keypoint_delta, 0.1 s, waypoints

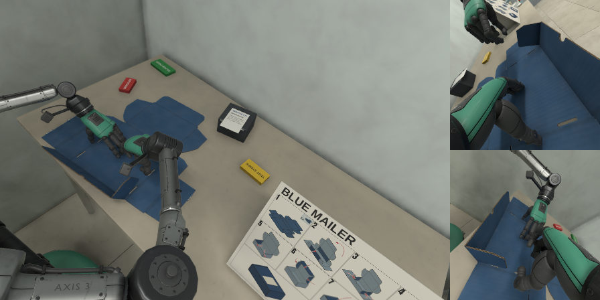R -184 680 483, -9 99 6, -74 -11 66, 28, tips 17 17 106, 16 76 107, 6 44 74, -10 40 66, -21 39 60. L -324 761 603, 3 100 -1, -89 3 45, 96, tips 15 13 122, 21 -106 124, 4 -107 125, -13 -107 122, -28 -104 102. Base. Camera 775, 10 76 64, 99 -13 0

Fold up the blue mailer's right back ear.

R545512520499500502511502501t499501499i500499500m500500499r500500500l500499500 L502516501499499495489503501t499495501i500500500m497501501 B500500500
